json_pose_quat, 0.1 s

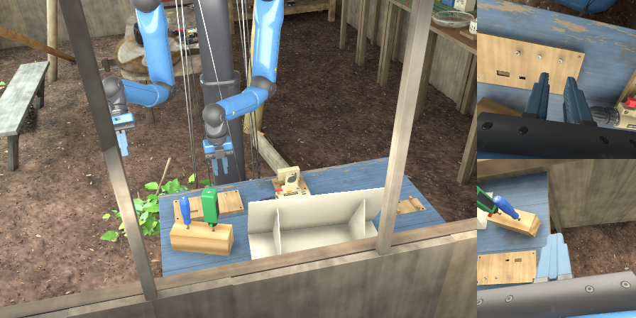R 491 -309 1109, 68 15 -72, 21 -98 -1, 0. L 408 -16 953, 0 1 -100, -14 99 1, 23. Base. Camera 1676 49 1854, -83 0 -56, 5 100 -7
{"right": {"position": [0.491, -0.309, 1.109], "rotation": [0.043, -0.923, -0.096, -0.370], "gripper": 0.000}, "left": {"position": [0.408, -0.016, 0.953], "rotation": [0.001, 0.071, -0.997, -0.003], "gripper": 0.023}, "base": [0.000, 0.000, 0.000]}

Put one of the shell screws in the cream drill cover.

{"right": {"position": [0.483, -0.303, 1.115], "rotation": [0.040, -0.922, -0.097, -0.374]}, "left": {"position": [0.402, -0.011, 0.956], "rotation": [-0.003, 0.071, -0.997, 0.001]}, "base": [-0.001, 0.001, 0.000]}
